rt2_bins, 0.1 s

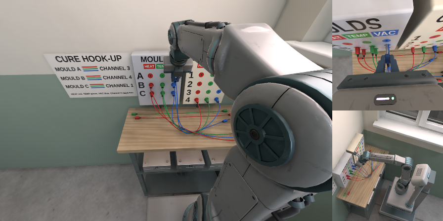R 538 74 274, 49 0 -87, 0 -100 0, 13. Base. Camera 7 146 539, 76 -4 -65, -6 -100 0

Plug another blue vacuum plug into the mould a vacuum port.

0 133 128 128 128 128 128 255 128 128 128
